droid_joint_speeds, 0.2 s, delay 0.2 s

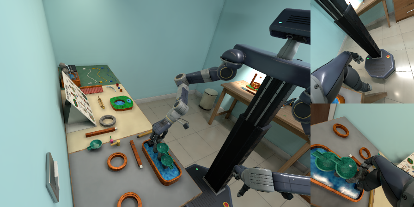R joints 57 56 -106 99 20 -61 58, 502 -190 129, 1 -5 -100, 100 1 1, 28, tips 15 25 124, 23 67 125, 6 68 126, -10 42 57, -22 41 52. L joints 66 57 -101 97 91 -100 -111, 294 213 151, -2 0 -100, 85 52 -1, 80, tips 15 1 124, 24 -94 126, 7 -94 126, -10 -40 66, -21 -39 59. Torso joints 691. Base. Camera 904 294 789, -48 -69 -55, -86 49 14

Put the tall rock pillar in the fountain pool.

[-0.01, 0.02, -0.06, -0.04, -0.01, 0.07, 0.05, 0.87, 0.000, 0.000, 0.000, 0.000, 0.000, 0.000, 0.000, 0.000, 0.000, 0.000, 0.000, 0.000, 0.000, 0.000, 0.000, 0.00, 0.00, 0.01, 0.01, 0.01, -0.01, 0.01, 0.17, 0.000, 0.000, 0.000, 0.000, 0.000, 0.000, 0.000, 0.000, 0.000, 0.000, 0.000, 0.000, 0.000, 0.000, 0.000, -0.003, 0.000, 0.000, 0.00]
